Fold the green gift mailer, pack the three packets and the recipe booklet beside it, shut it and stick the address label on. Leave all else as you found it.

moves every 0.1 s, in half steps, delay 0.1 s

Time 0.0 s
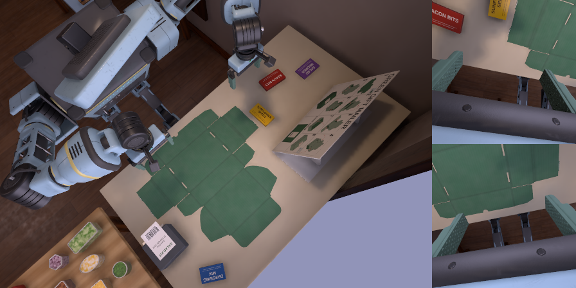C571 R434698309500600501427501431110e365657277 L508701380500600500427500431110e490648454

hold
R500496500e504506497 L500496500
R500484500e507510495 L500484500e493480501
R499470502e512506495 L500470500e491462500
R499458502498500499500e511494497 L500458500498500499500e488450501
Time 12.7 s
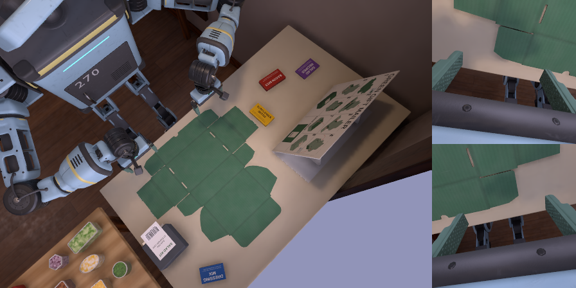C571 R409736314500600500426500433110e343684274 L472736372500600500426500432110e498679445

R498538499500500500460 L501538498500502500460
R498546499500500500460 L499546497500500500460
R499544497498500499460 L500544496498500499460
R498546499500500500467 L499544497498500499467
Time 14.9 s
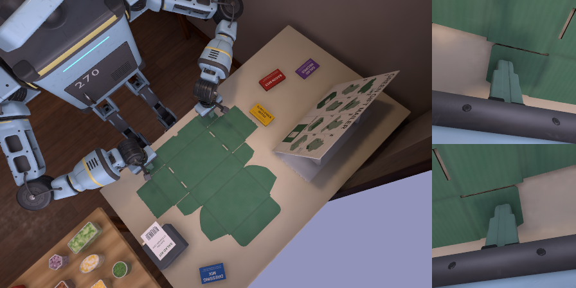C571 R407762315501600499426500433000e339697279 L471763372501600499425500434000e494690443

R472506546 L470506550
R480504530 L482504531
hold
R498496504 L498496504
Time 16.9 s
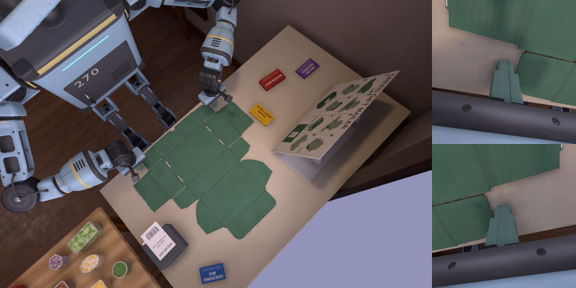C571 R396763313501600499425500434000e329695277 L475763384500600500425500434000e494685455

hold
R506504505 L492504494
R512502511 L486502488500502500500
R514500512 L487502486
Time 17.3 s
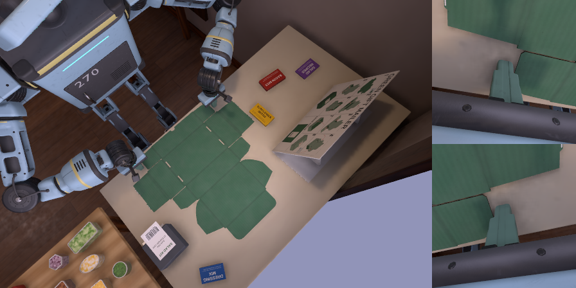C571 R397763314500600499425500434000e330695277 L474763383500600500425501434000e494686455

R510498507 L495498493
R506484505 L496484495
R506468505 L494470495
R509462509 L491462491
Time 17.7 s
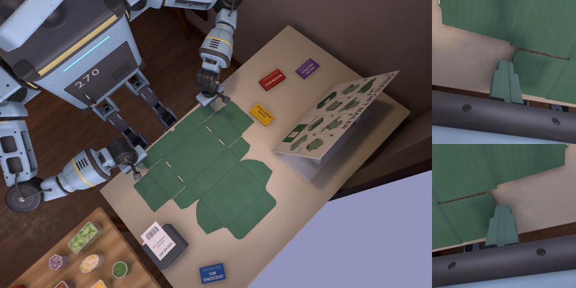C571 R398761315499600499425499434000e332695277 L473761382501600501425501434000e494686453

R512464511 L488464489
R516466513 L484466487
R516472513 L484472487
R502498501 L500500500
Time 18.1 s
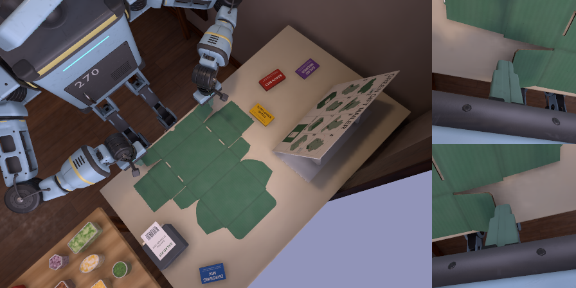C571 R400753316499600499425499434000e334693276 L471753380501600501425501434000e495684452

R484528487 L516530513
R481548484 L519548516
R488548489 L512546511
R491532495e493504501 L505530507
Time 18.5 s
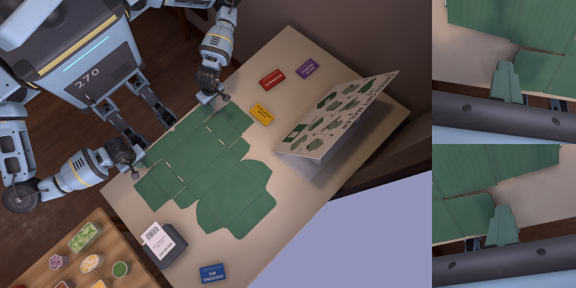C571 R397760314500600500425500434000e331694277 L473760382500600500425500434000e494685454

hold
hold
L500500500
R502500501 L498502499
R507500504503500499500 L494502495499500502500
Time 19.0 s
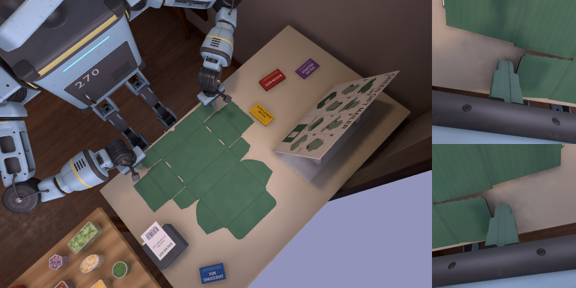C571 R397762314500600500425500434000e330695277 L474762383500600500425500434000e493686455

R512498508504500497500 L489498490495500504500
R514480512507500490500 L486480488491500509500
R517462515513500484500 L485460486486500515500
R529452526516500481500 L473450475484500519500e505476512
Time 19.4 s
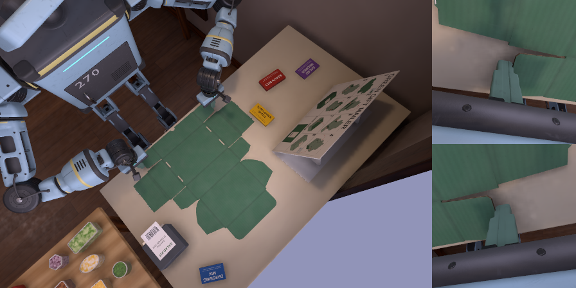C571 R399761315503600503425504434000e330695277 L472761381497600497425495434000e493686456

R538452535515500483500 L461452466486500518500
R548460543511500488500 L451462459489500512500
R551476544505500494500 L450474456495500506500
R551490544 L451488455
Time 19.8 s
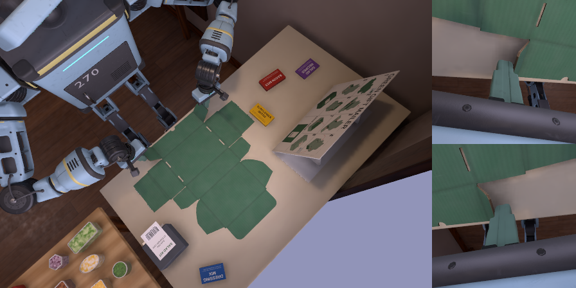C571 R406751322514598513427519435000e331694276 L465751375486598487427480435000e494683456

R550504544501500498500 L450504454
R546522542e556518522 L451524459
R542536537 L457538465
R534550531 L467550472
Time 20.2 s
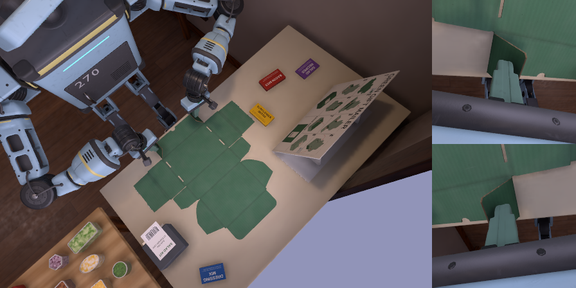C571 R416751332516598514427521435000e344697280 L454751365485598486426480435000e494689443

R523554521 L475552478
R512538511 L486536488
R504514505 L496516495
L498506499499500502500
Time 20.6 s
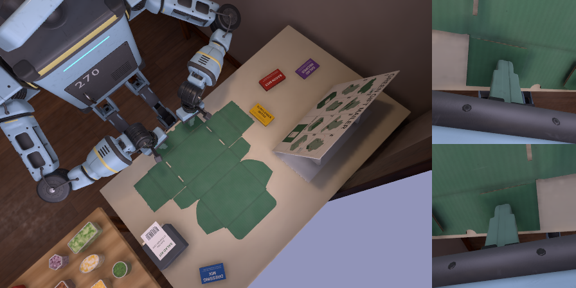C571 R422761336515598513427520435000e350702286 L449761361485598486426480435000e491696437

hold
hold
R502506501
L498508499
R502500501500500500500 L500500500500500500500e503494495
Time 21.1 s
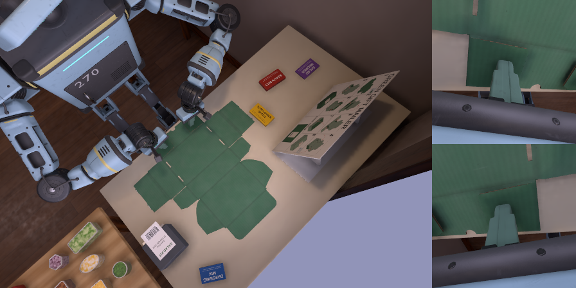C571 R422761336515598513427520435000e350702286 L449761361485598486427479435000e491696437

R497464496495500504500 L504464502505500496500
R488430498492500512500 L511430501509502491534
R457448523489500512500e520474492 L521448468510500489500
R427492546489500512500 L529490431510500489540
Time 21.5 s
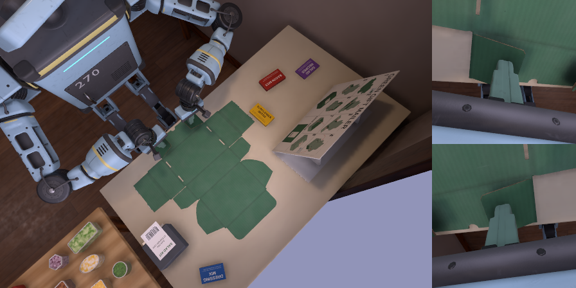C571 R421755336513599511426517435000e352699284 L449756361487599488426483435000e493692435

R417520525488500514500 L531510413509500491540
R424528495488500514500 L532512411507500490540
R454520490 L530516419507500490540e479494419
R484506496498500504500 L527522431506500492540
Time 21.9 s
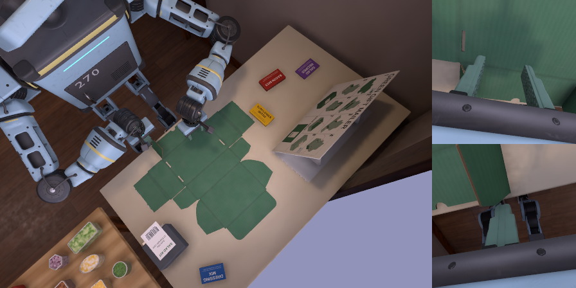C571 R404755341502600501425502434000e350701284 L456753344496600496425494434059e490693417

L517534455503500495500
L507546481
R502500501 L505544496
L500532500
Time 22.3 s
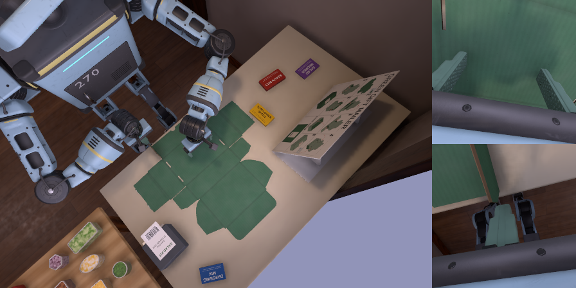C571 R402756340500600500425500434000e349701284 L460760333500600500425500434099e485694406

L500520500
hold
hold
hold
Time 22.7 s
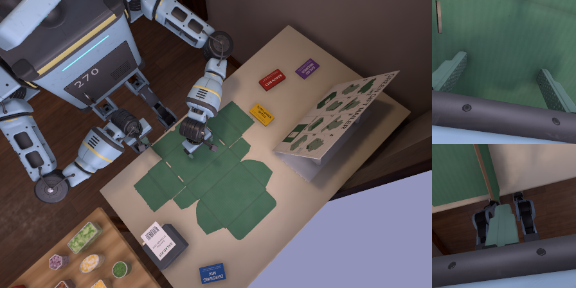C571 R402756340500600500425500434000e349701284 L460762333501600500425501434100e484695405

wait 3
R505500496
hold
hold
R501500498
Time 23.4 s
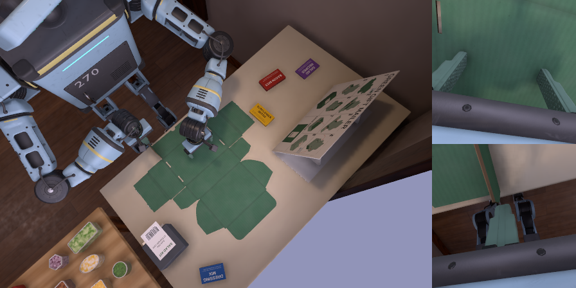C571 R403756340500600500425500434000e349701284 L460762333501600500425501434100e484695405

hold
R502500496
R508502493
R513490489
R515468483
R520454479
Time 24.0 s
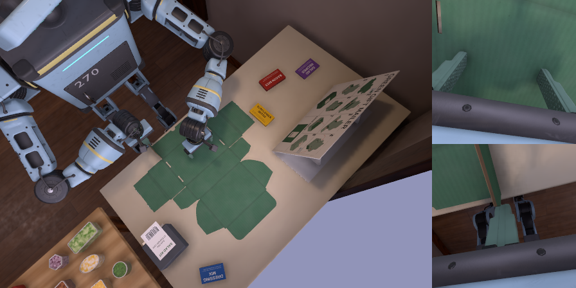C571 R403756339500600500425500434000e349700284 L460762333501600500425501434100e484695405

R525454473
R531458466e512466486
R534466459
R539476455
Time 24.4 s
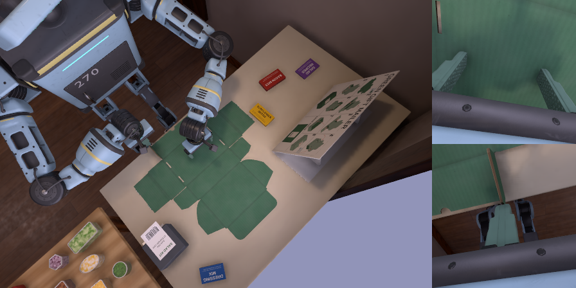C571 R408745334500600500426500433000e352694281 L460762333501600500425501434100e484695405

R540486453
R542496450
R543504448
R542516450
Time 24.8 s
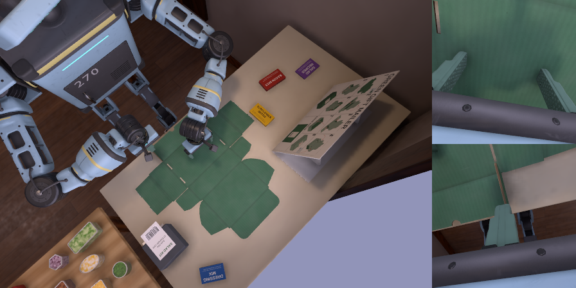C571 R416740325500600501426500433000e354689280 L461762333502600500425501434099e484695405

R541528451
R534536457
R524540467
R509520478 L498518504
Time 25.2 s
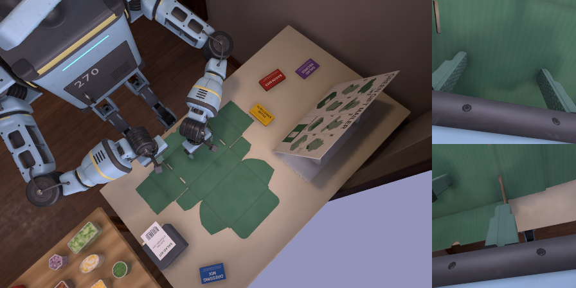C571 R425741316501600500425501434000e356688280 L461762333502600500425501434099e484695405

R491480486e495482488 L498514504
R482468475 L506498510500502504488
R475486453 L519470523
R471510447 L542452540497500501462
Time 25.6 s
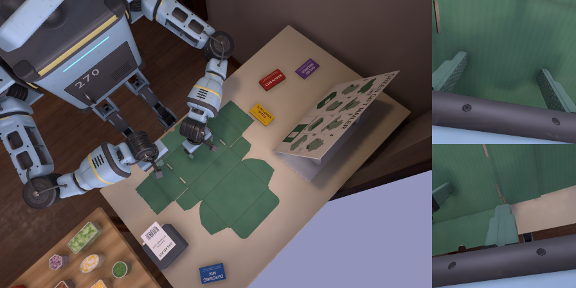C571 R425738311500600500425500434000e354685278 L461762333501600501425501434097e485695406

R472520454 L562462559e539466569
R474524459 L574480570499500502460e536470579
R474522459 L580486573500500500471e529474583
R472522459 L577488573502500501464e521476581
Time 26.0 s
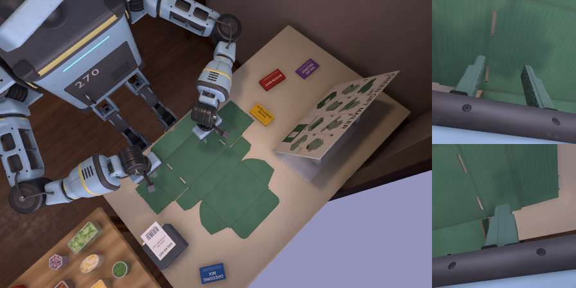C571 R419741300501600500425501433000e345685275 L474754345500600499425500434045e493688420

R467524458 L576490571e516474578
R462528456 L578498572500500500484
R454534454 L578506572
R447538450 L578512572
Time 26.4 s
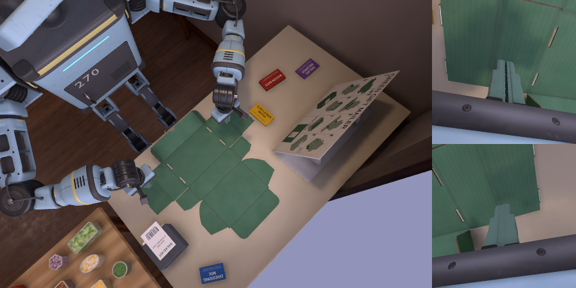C571 R412746291500600500425501434000e336685273 L491752361500600499425500434000e496683438

R440542447 L577518569
R449546456 L565532558
R467554472499500502500 L540546536
R484552487e494512504 L519548516
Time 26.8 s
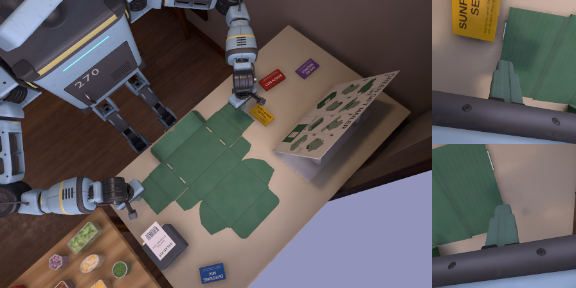C571 R400755280501600500425501434000e324686273 L507756376500600499425499434000e496681450

R494540495 L506538505e499508493
R498522499 L500522500
R499510502 L500510500
hold
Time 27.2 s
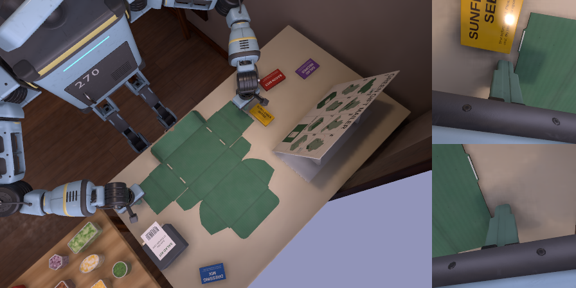C571 R398763278500600500425500434000e323688274 L509763378500600499425499434000e496683450

hold
R513502489502498501500 L504502497500496500500
R524496476500496500500 L509498496500494500500
R522500480 L507502495
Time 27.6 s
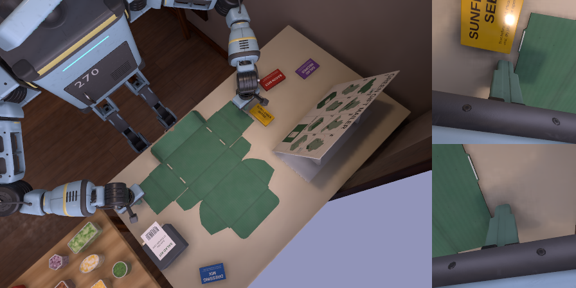C571 R399763277500600500426500433000e324689274 L509763378500600500425499433000e496683450

R511506497500498500500 L500506496500498500500
R508504506 L492504494
R512500511 L488502489
R512500511 L489502487
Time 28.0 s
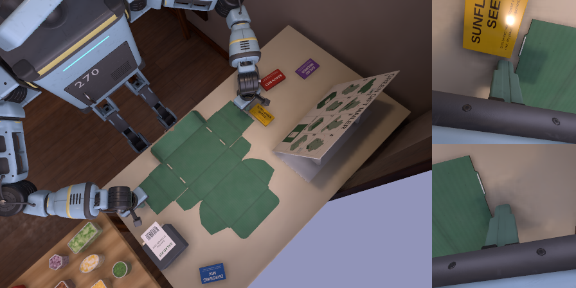C571 R402763275500600500427500432000e327689274 L510763377500600500427500432000e496683449

R506498505 L493498492
R503484504 L492484494
R504468505 L495470493
R508462506 L491464491
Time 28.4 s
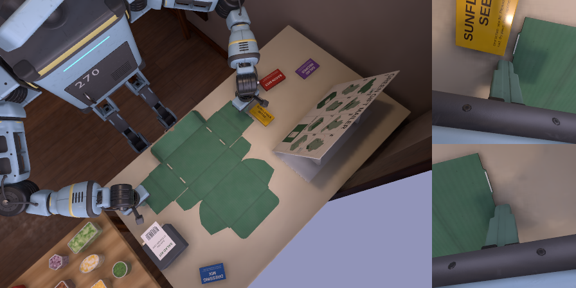C571 R403762276500600500427499432000e328689274 L509762376500600500427500432000e496683448

R511464510 L488464489
R515466514 L485466486
R519468516 L482468482
R521470520 L479470480
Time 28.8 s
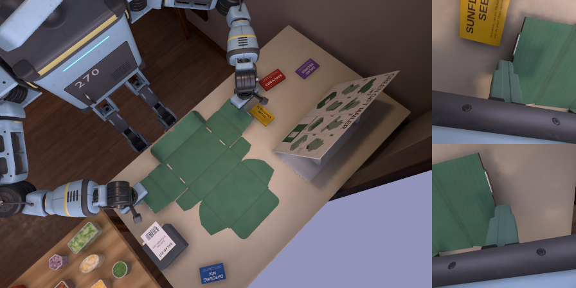C571 R404754277499600499427499432000e329686273 L507754374501600500427501432000e497680449

R517476515 L483476485
R491502491e488492496 L509502509
R466526469 L534526534
R469524473 L530524529
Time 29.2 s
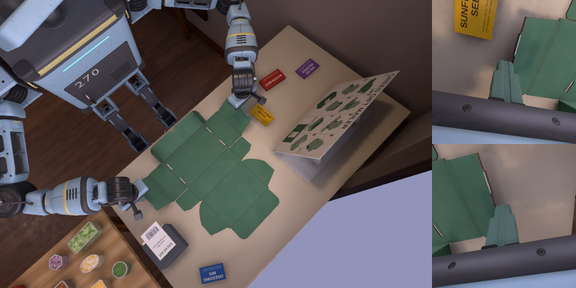C571 R406750278500600500427499432000e330684272 L506750373500600500427500432000e497679449

hold
hold
hold
hold
hold
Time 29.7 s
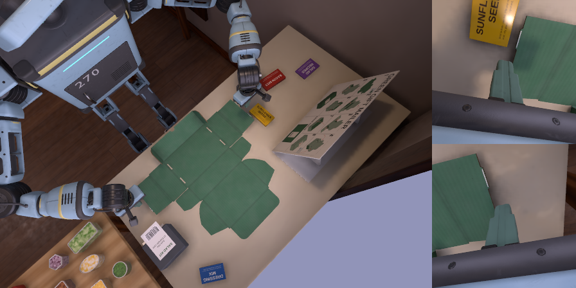C571 R402753275500600500427500432000e326684272 L510753377500600500427500432000e496680451

R499500502
R498502504
hold
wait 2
R543500491 L504500462
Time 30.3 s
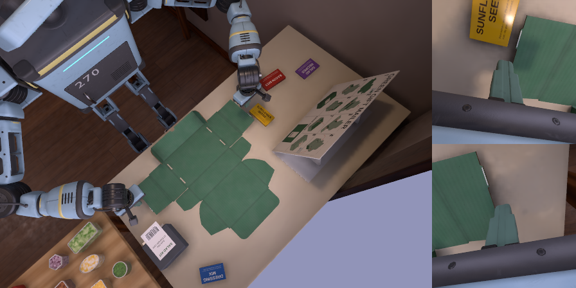C571 R402753275500600500427500432000e325685272 L510753377500600500427500432000e496680451

R585500483 L507502420e505510424
R603500479500498500500 L509504404
R600502480 L509502404500498500500
R599506488 L505506408
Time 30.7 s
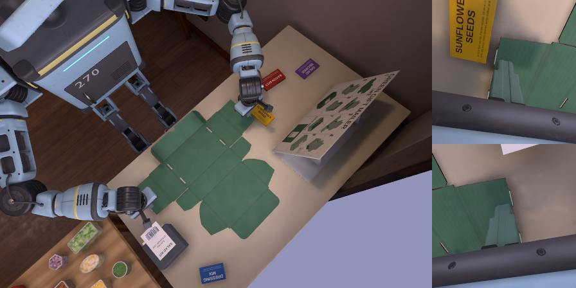C571 R414753273500600500427500432000e340686274 L511753366500600500427500432000e497682438

R592514491498498499500 L501516415
R563534496 L499536441
R531548500 L498548470
R511544501 L496544491
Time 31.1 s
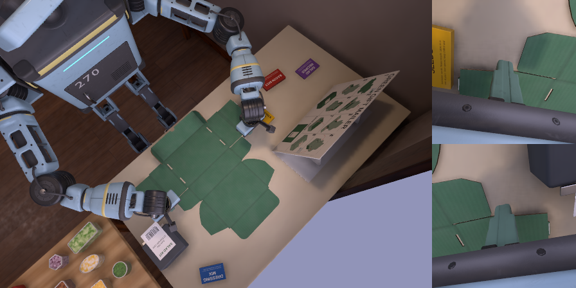C571 R435757270500600500428500431000e360688282 L512757345499600500427500431000e494686419

R502530501 L498530499
R498514499 L500514500
hold
hold
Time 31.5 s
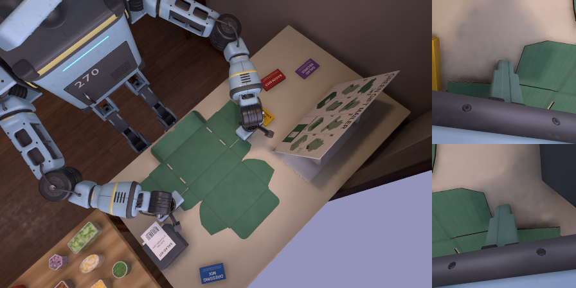C571 R437763271501600500428500431000e363690284 L512763344500600500427500431000e492688416

R508504506501498503500e510494503 L496506491
R516502513 L493502483
R517500515 L490502479
R509498509 L495498488
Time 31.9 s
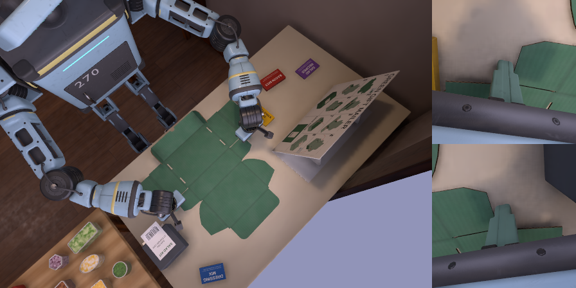C571 R438763272499600500428499430000e364690285 L511763343500600500427501431000e491688415

R505484503 L493484492
R507470504 L493470492
R509462509 L492462489e507478499
R511464513 L488462489
